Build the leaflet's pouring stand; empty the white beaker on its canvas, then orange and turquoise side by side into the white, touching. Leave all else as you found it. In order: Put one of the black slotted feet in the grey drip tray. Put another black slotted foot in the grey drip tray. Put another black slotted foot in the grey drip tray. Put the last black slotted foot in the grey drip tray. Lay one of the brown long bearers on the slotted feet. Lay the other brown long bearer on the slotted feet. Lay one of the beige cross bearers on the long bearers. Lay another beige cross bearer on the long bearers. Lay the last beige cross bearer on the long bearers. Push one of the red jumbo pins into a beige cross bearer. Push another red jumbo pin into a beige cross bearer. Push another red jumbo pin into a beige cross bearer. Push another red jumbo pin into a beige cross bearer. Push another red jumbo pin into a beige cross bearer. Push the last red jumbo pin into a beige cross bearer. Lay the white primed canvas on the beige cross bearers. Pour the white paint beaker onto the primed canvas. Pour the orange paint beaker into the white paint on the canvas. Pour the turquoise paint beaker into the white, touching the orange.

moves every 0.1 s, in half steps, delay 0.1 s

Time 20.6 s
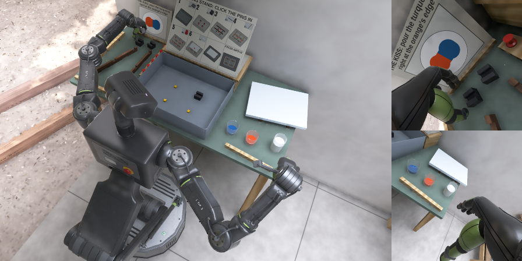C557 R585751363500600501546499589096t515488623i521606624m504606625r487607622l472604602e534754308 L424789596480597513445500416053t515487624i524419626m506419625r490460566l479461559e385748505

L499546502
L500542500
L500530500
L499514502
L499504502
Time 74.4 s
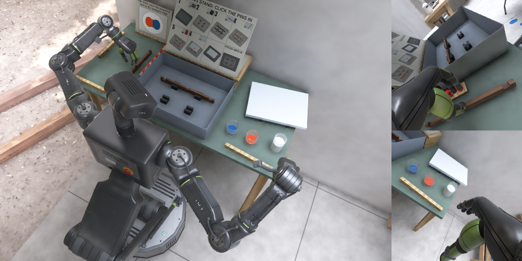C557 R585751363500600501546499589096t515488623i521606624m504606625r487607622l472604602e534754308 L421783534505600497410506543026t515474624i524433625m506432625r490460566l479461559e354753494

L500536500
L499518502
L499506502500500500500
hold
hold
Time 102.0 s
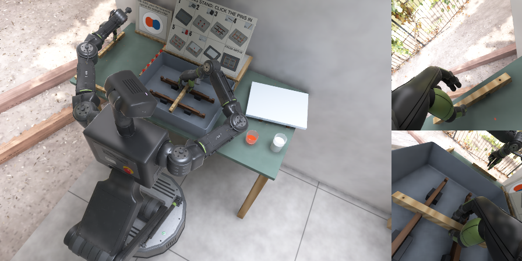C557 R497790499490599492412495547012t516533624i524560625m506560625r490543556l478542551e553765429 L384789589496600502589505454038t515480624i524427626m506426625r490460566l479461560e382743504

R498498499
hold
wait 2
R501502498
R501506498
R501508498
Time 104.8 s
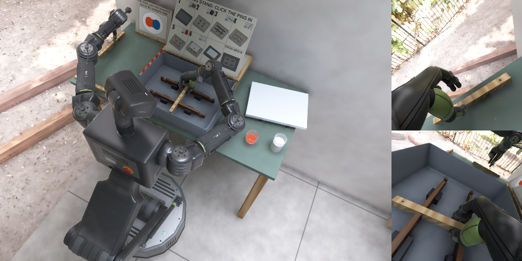C557 R497793500485597483412495548012t516533624i524560625m506560625r490543556l478542551e551767431 L384789589496600502589505454038t515480624i524427626m506426625r490460566l479461560e382743504

R501502498
hold
Rt499510497
hold
R501504498
R501508498
R502510497
R502510497
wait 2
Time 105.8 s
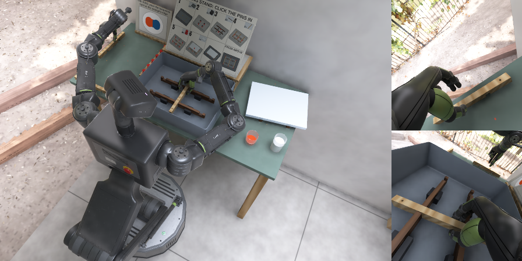C557 R497794500485597483412495548012t515533624i524560625m506560625r490543556l478542551e551767431 L384789589496600502589505454038t515480624i524427626m506426625r490460566l479461560e382743504

hold
R503506502491500504500
R504506505482500508500
R500506500487500506500
R497506494494500503500
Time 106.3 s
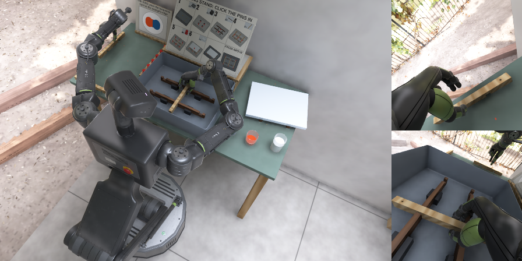C557 R497794500481595476412495548012t515533624i524559625m507559625r490543556l478542551e548768433 L384789589496600502589505454038t515480624i524427626m506426625r490460566l479461560e383743504

R498506496497500501500
R498504499
R504498498
R510498494
R506498497
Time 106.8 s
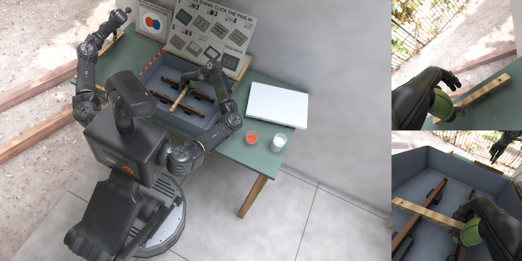C557 R497795500481595474412495548012t515533624i524560625m506560625r490543556l478542551e548768433 L384789589496600502589505454038t515480624i524427626m506426625r490460566l479461560e382743504

R501498498
hold
hold
R499500497t501511497
R500502500
R500504500
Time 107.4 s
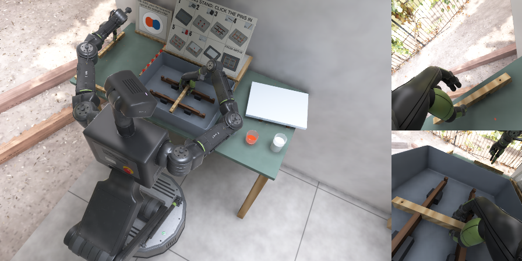C557 R497795500481595474412495548012t515533624i524560625m507560625r490543556l478542551e548768433 L384789589496600502589505454038t515480624i524427626m506426625r490460566l479461560e382743504

R501504498
R501504498
hold
R501498498500500500500
hold
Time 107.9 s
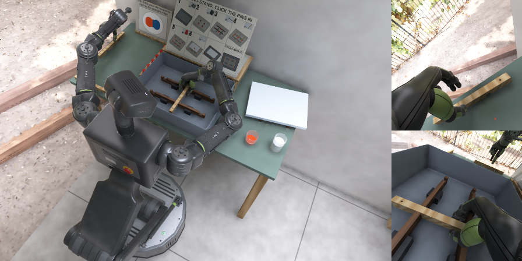C557 R497796500481595475412495548012t515533624i524560625m507560625r490543556l478542551e548769433 L384789589496600502589505454038t515480624i524427626m506426625r490460566l479461560e382743504

hold
Rt502511497
hold
hold
Rt502509497i499495498m499496498 L500508496
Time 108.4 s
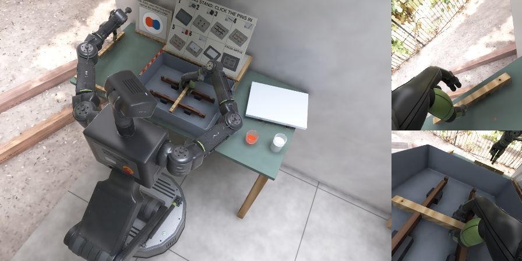C557 R497796500481595475412495547012t515533624i524560625m507560625r490543556l478542551e548769433 L384789589496600502589505454038t515480624i524427626m506426625r490460566l479461560e382743504

Rt501503499i500498499m500499499 L500520493
Rt500499500i500501500m500501500 L501532491
Rt500497500i500503500m500503500 L500536493502498501500
Rt500495500i500505500m500505500 L500532496
Rt500493500i500508500m500508500r500499502l500499501 L500522496
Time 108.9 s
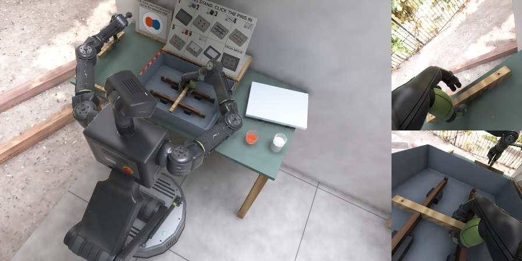C557 R497796500481595475412495547018t515530624i524563625m507563625r490543556l478542551e548769433 L384797588495600502589505455038t515480624i524427626m506426625r490460566l479461560e380746504

Rt500495500i500506500m499508500r500498506l501498505 L500512496
Rm499507500r500499504l500499504
Rr500497504l501499506 L501496498
R501498498500502500500i499500500r500498504 Lt500495500i500506500m500505500
Rm499501500l501499504
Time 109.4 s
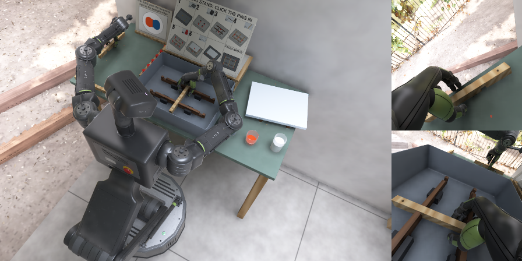C557 R497796500481595475412495548030t515525624i524569625m506571625r490540562l479539557e548769433 L384799588495600502589505455036t515479624i524428626m506427625r490460566l479461560e380747504

Rm499500500r500500502l500500502 Lt500495500i500506500m500505500
Rm499499500r500500502l500500501 Lt500496500i500506500m500505500
Rm500498501r500501503 Lt500496500i500506500m500505500
Lt500496500i500506500m500505500
Rm500498500r500501502 Lt500496500i500506500m500505500
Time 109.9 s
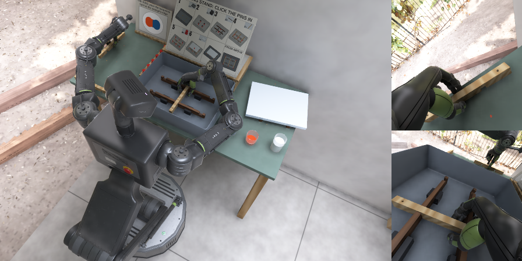C557 R497796500481595475412495548030t515525624i523569625m507570626r490540566l479539559e548769433 L384799588495600502589505455018t516471624i524439626m506437625r490460566l479461560e380747504

Rm499498500 Lt499496500i500506500m500505500
Rm499498500 Lt499496500i500506500m500505500
Rm499498500 Lt500501500i499501499m500505500
Rm499498499 Lm500506500
Lt500494499i499505499m500501499
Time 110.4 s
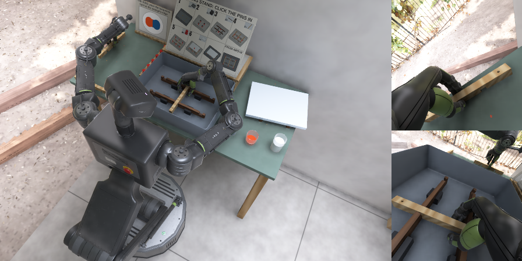C557 R497796500481595475412495548029t515525624i523569625m506569626r490541567l479539559e548769433 L384799588495600502589505455014t515472625i524442625m506443626r490460566l479461560e380747504

Rm500498499 Lt501487497i499507499m500502498r500500498l500500498
Lt501484496i499508498m500503497r500500497l501500497
R503496499r500500499 Li499508497m500505497r500500497
R501484498 Lr500500497l501499497
R501468498500502500500 Lr500500497
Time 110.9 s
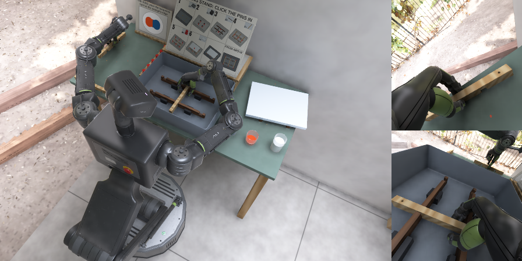C557 R497795500481595475412495548028t515525624i523569625m506567625r490541566l479539559e548768433 L384799588495600502589505455011t515469625i524444626m507442625r490460563l479461556e380747504

R501446498501506498500 Lr500500497l500500498
R499428497502512497500 Lr500500497l500500498
R500414496505518496500m500501500
R504406493505522496500 Lt502487496i498508497r500499497l500499498
R514412487506522494500e522448483
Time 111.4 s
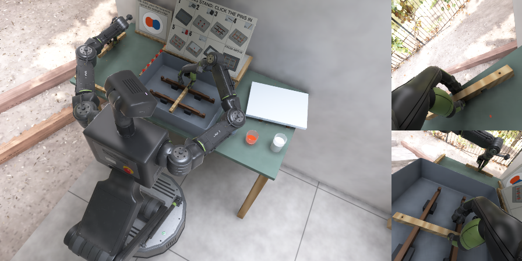C557 R497776500481596480419496559029t515525624i523569625m506568625r490540566l479539559e551759432 L384799588495600502589505455011t515469625i524444626m507442625r490460558l479460553e380747504

R527426478506524494500
R549440464504528493500 Lm499504498r499499499l500499499
R569450453502530492500
R583462445503530490500
R587472442503530490500 L499494497r500498499l500499499
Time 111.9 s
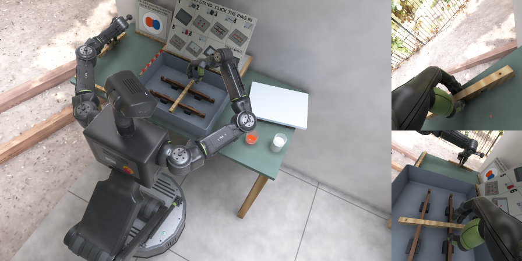C557 R512760491484598488437499577029t515525624i523569625m506568625r490540566l479539559e561750418 L384799588495600502589505455011t515469624i524444626m506442625r490458557l478459552e380747504

R588482440502528492500e542490416 L499482497
R588486440502526492500 L499466497500502500500
R588490440502526492500 L501446498500508500500
R588494440502526492500 L499432497500514500500
R588496440502524492500 L499418497500522500500
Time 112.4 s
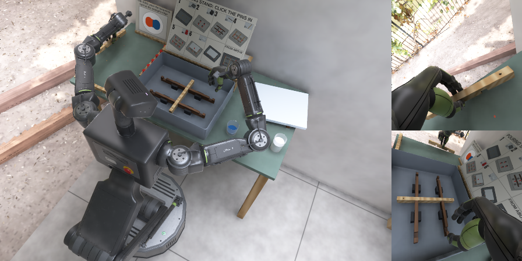C557 R536757475489599495458500591029t515525624i523569625m506568625r490540566l479539559e571749396 L384789588495600502586505450011t515469624i524444626m506442625r490457556l478458551e378743503

R588498440501524491500 L500410496500530500500e472458484
R589498443501524491500 L500402496500534500500e475454483
R589498443502524492500 L501400494500536500500t503487497i498509497m500504499
R587498442502524492500 L512410488500536500500
R584498443501524491500 L523424481500536500500
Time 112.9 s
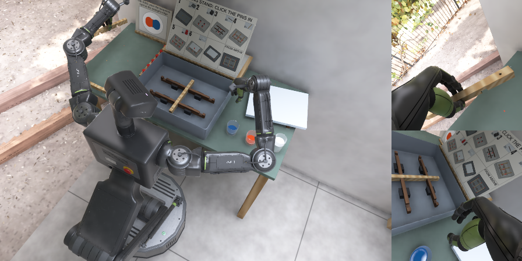C557 R562757458496600499482501598029t515525624i523569625m506568625r490540566l479539559e573751375 L386763586496600504564505424011t515469625i524444626m506442626r490457556l478458551e371732499

R575498451501520491500 L535440472500536500500
R563498460501516494500 L542450464500536500500
R545498471502512497500 L549460457500538500500
R528498479502510497500 L553468452500538500500e472488484
R513498489 L560476449498536499500
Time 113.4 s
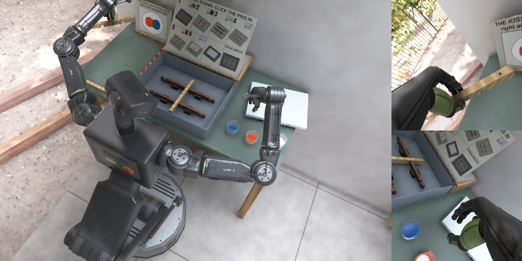C557 R575757450500600500495500600029t515525624i523569625m506568625r490540566l479539559e572751365 L398752577498600505538506407011t515469625i524444626m506442626r490457556l478458551e364729494

L564480447498536499500
L568486443501536498500
L570490439501538498500
L574492437498538499500e494494494
L578496434498536499500e502490497
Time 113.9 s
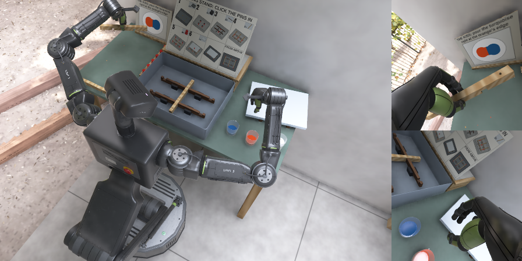C557 R576757450500600500495500600029t515525624i523569625m506568625r490540566l479539559e572751365 L417749562500600505504505400011t515469625i524444626m506442626r490457556l478458551e360728492

Re499496497 L581496434498536499500
L580498435498538499500t504486496i497510496
L580498435500538500500
L578500434500536500500
L578498434498536499500
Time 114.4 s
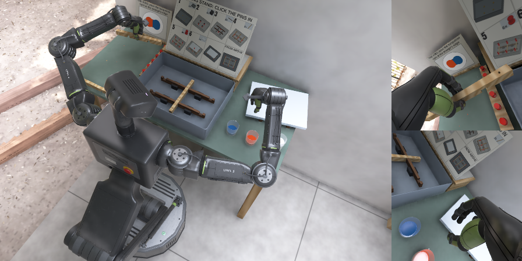C557 R576757450500600500495500600029t515525624i523569625m506568625r490540566l479539559e572751365 L439749545501600505470505405011t516470625i523444626m506442625r490457556l478458551e363726493

L578498434498538499500
L578498434498538499500e529488506
L578498434500536500500
L576498433500536500500
L578498434499538497500
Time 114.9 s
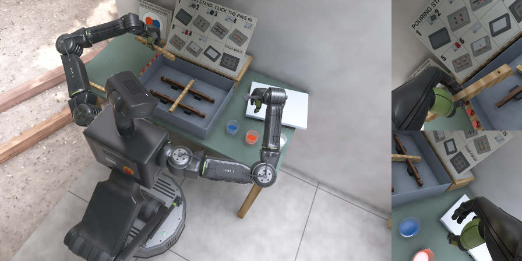C557 R576757450500600500495500600029t515525624i523569625m506568625r490540566l479539559e572751365 L460749527503600504440505420011t516470625i523444626m506442625r490457556l478458551e372724496

L578500434499538497500
L577500436500536500500e551488509
L578498434500536500500e554486506
L578498434498536499500e559492507
L576500433498536499500e563498507
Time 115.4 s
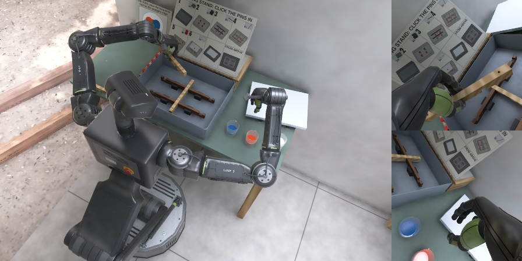C557 R576758450500600500495500600029t515525624i523569625m506568625r490540566l479539559e572751365 L484749508504600502414505448011t516470625i523444626m506442625r490457556l478458551e386722498

L576498433498538499500e567498504
L575500435501538498500t502486496m500502499
L573504439501536498500
L569508441498536499500
L567510442498536499500
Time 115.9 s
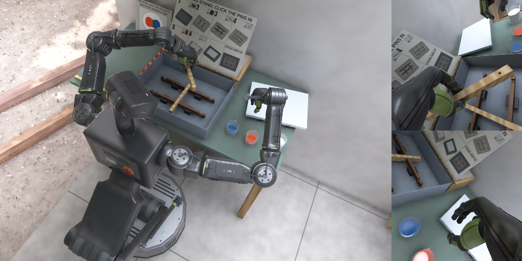C557 R576758450500600500495500600029t515525624i523569625m506568625r490540566l479539559e572751365 L503750493505600500403505477011t515469625i523444626m506442626r490457556l478458551e405723499

L564516447501538498500e566514494
L560522449501538498500
L552530454498536499500
L544538461498536499500
L532550470500534500500
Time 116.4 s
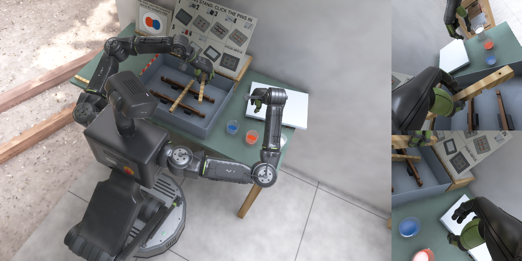C557 R576758450500600500495500600029t515525624i523569625m506568625r490540566l479539559e572751365 L519757480505600498401505512011t515469625i523444626m506442626r490457556l478458551e422730498

L521560480501532498500
L508572491501532498500
L499580497498532499500e511560509
L497578501498526499500e510552506
L497568501500520500500
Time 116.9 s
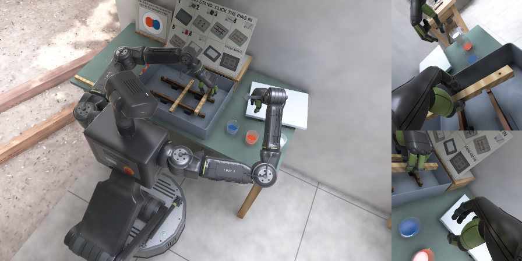C557 R576757450500600500495500600029t515525624i523569625m506568625r490540566l479539559e572751365 L522777478505600497408506539011t515469625i523444626m506442626r490457556l478458551e426744499

L497548498500514500500
L497532498
L498516499
hold
hold
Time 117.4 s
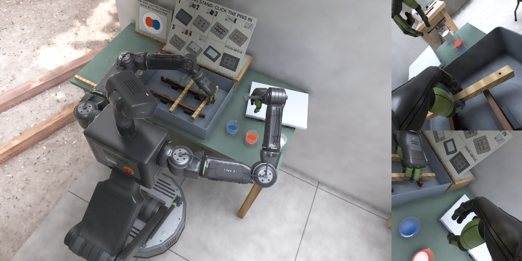C557 R576757450500600500495500600029t515525624i523569625m506568625r490540566l479539559e572751365 L522785478504600496411505545011t515469625i523444626m506442626r490457556l478458551e427750500

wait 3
R496496500 L496496500
R494496499
L497496498
L497496498
R497498501 Lt504487496
hold
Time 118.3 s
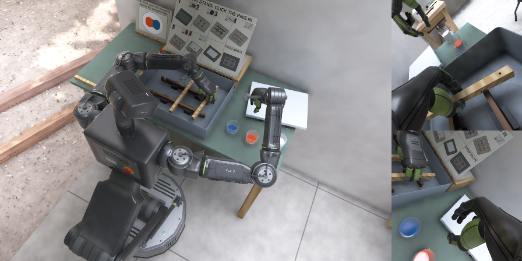C557 R576757450500600500495500600029t515525624i523569625m506568625r490540566l479539559e572751365 L522785477504600496411505545011t515469625i523444626m506442626r490457556l478458551e426750500

L500500500500496500500
L504504500500492500500
L507506500502492501500
L505504499500492500500
hold
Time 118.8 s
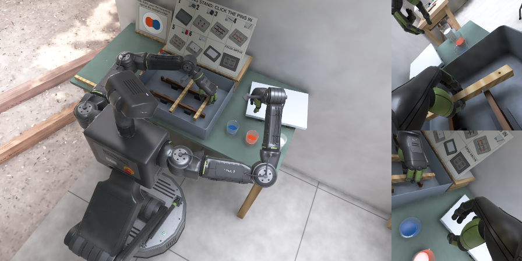C557 R576757450500600500495500600029t515525624i523569625m506568625r490540566l479539559e572751365 L523786478504600497409505540012t515469625i523444626m506442625r490457556l478458551e427750500

L498500499500498500500
hold
hold
hold
L497498501501502498500
L496500500
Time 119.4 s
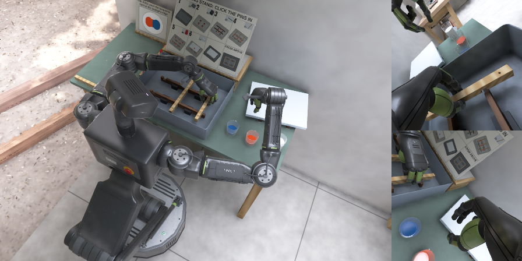C557 R576757450500600500495500600029t515525624i523569625m506568625r490540566l479539559e572751365 L524787478504600497408505539012t515469625i523444626m506442625r490457556l478458551e427750500

L496502500
L496506500
L498508499
L498508499
L498508499
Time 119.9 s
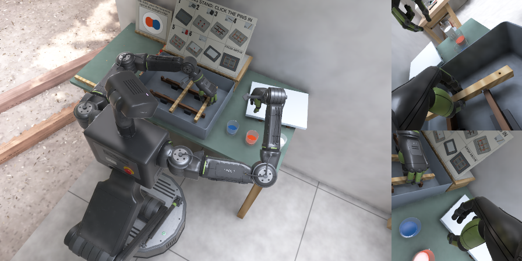C557 R576757450500600500495500600029t515525624i523569625m506568625r490540566l479539559e572751365 L523789478504600497408505540011t515469625i523444626m506442625r490457556l478458551e427751500

L496508500
L498498499
hold
hold
L496498500
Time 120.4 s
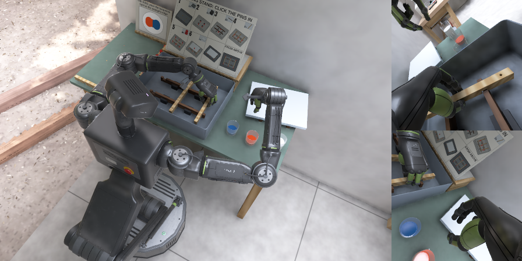C557 R576757450500600500495500600029t515525624i523569625m506568625r490540566l479539559e572751365 L524789478504600497408505540012t515469624i523444626m506442626r490457556l478458551e427751500

hold
hold
hold
L498500499
L498502499497500501500
L498506499
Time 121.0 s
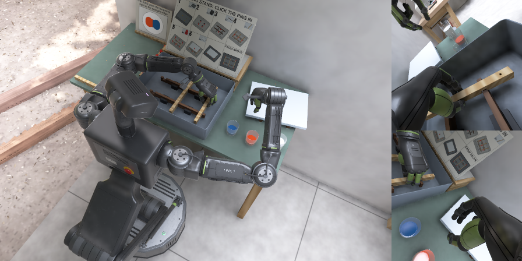C557 R576757450500600500495500600029t515525624i523569625m506568625r490540566l479539559e572751365 L523790478504600496408505540012t515469624i523444626m506442626r490457556l478458551e427752500

L497506501497500501500
L498506499496500502500
L498506499
L498498499500500500500
hold
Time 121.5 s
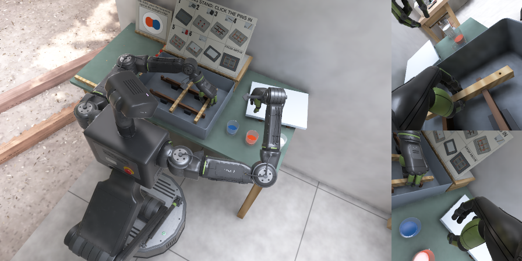C557 R576757450500600500495500600029t515525624i523569625m506568625r490540566l479539559e572751365 L523791478503600494408505539011t515469624i523444626m506442626r490457556l478458551e427753500

hold
Lt502488497
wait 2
L495498497499500502500
L493500496
L498500499
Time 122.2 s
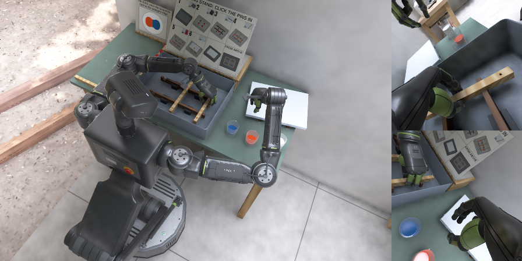C557 R576757450500600500495500600029t515525624i523569625m506568625r490540566l479539559e572751365 L523791477502600494408504539012t515470625i523444626m506442626r490457556l478458551e427753500

L502498504
L502498501
L499498497
L494498499
L490496501
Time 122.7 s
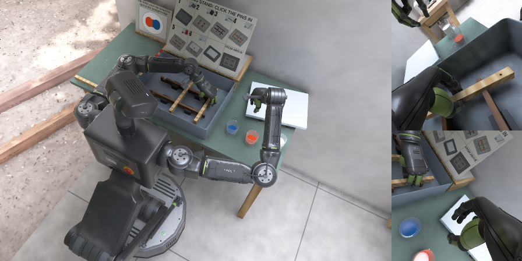C557 R576757450500600500495500600029t515525624i523569625m506568625r490540566l479539559e572751365 L523791478502600494408504540012t515470625i523444626m506442625r490457556l478458551e428753500

hold
L498498499
L501498498
hold
hold
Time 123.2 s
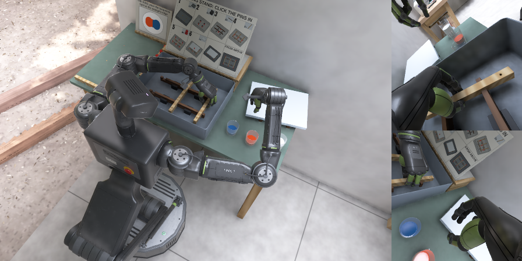C557 R576757450500600500495500600029t515525624i523569625m506568625r490540566l479539559e572751365 L523791478502600494408504539012t515470625i523444626m506442625r490457556l478458551e427753500

hold
L498498499
L498502499
L498506499
L497506498502500501500
L497506498
L499506497501500498500
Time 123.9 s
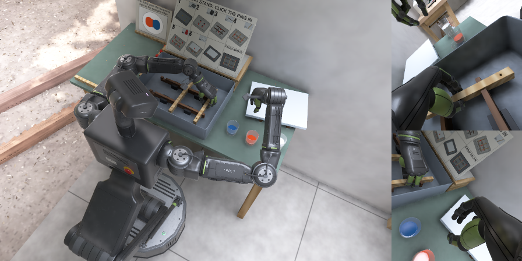C557 R576757450500600500495500600029t515525624i523569625m506568625r490540566l479539559e572751365 L523793478502600495408504539012t515470625i523444626m506442626r490457556l478458551e428754500

hold
hold
L497498501
hold
hold
Lt502494499i499505499m500502500
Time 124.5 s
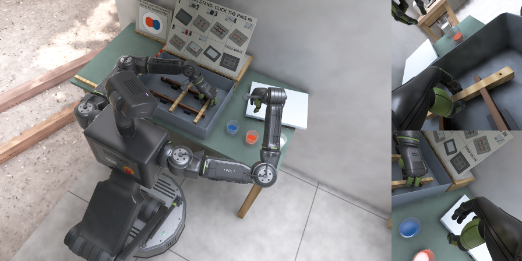C557 R576757450500600500495500600029t515525624i523569625m506568625r490540566l479539559e572751365 L523794478503600495408504539014t515471625i524443626m506442626r490457556l478458551e427755500

Lt501500500i500501500m500501500
Lt500502500i500498500m500498500
Lt500504500i500496500m500495500
Lt500508499i500487499m500489499r500501502l500501501
Lt500506499i500489499m500492499r500503504l501502505
Lt500501500m500495500r500501505l500501503
Lt500498500i500498500r500501503l501502505
